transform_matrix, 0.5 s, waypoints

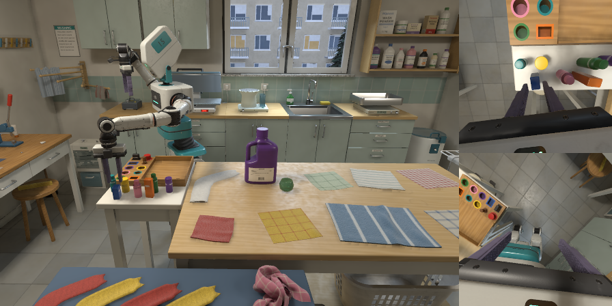R 293 -84 386, 0 0 -100, 0 -100 0, 128. L 512 537 97, 0 0 -100, -92 39 0, 39. Base. Camera 620 1790 681, -46 -81 -37, -87 49 0
right matrix: 1.000 0.000 0.000 0.293 0.000 -1.000 0.000 -0.084 0.000 0.000 -1.000 0.386; gripper: 0.128
left matrix: -0.393 -0.920 0.001 0.512 -0.920 0.393 -0.001 0.537 0.001 -0.002 -1.000 0.097; gripper: 0.039
base: 0.000 0.000 0.000

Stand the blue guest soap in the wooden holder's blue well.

left matrix: -0.411 -0.911 0.009 0.512 -0.911 0.411 -0.003 0.537 -0.001 -0.009 -1.000 0.047
